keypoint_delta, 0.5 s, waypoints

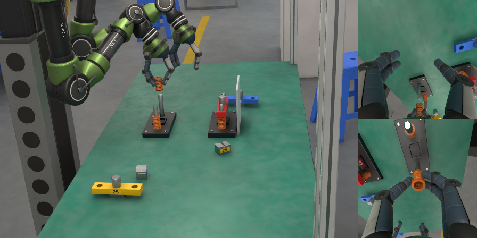R -115 642 1793, 1 100 0, -97 1 25, 16, tips 0 -17 145, 12 17 146, -12 16 146. L -20 652 1983, 0 100 0, 83 0 -57, 70, tips 0 44 145, 12 -43 147, -12 -43 147. Base. Camera 794, -3 40 91, 100 7 0

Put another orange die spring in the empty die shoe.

R502538499485501507513500499t500512496i500490496m500491497 L500500500496500503504500497t500500500i500500500m500500500 B500500500
